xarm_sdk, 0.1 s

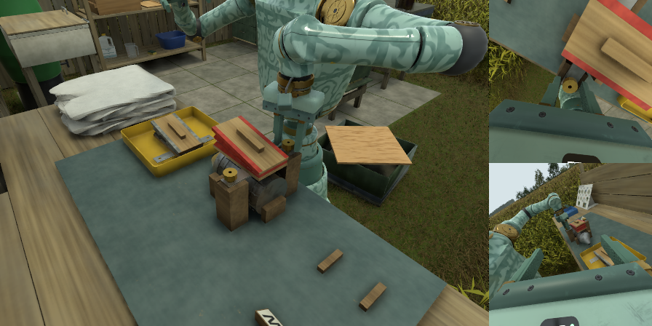R 402 -58 1236, 5 98 -21, 99 -8 -13, 110. L 357 438 1034, 1 0 -100, 53 -85 1, 37. Base. Camera 683 891 1397, -35 -71 -61, -90 44 0
right.set_servo_cartesian([401.8, -57.5, 1236.4, -147.4, -75.5, 53.9])
right.set_gripper_position(850)
left.set_servo_cartesian([357.4, 438.5, 1034.2, 179.6, -0.6, 31.7])
left.set_gripper_position(289)
base.move(0.0, 0.0, 0.0)

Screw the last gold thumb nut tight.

right.set_servo_cartesian([401.7, -57.6, 1236.4, -147.5, -75.5, 54.0])
left.set_servo_cartesian([356.9, 438.6, 1033.7, 179.7, -0.1, 58.4])
base.move(-0.1, 0.0, 0.0)
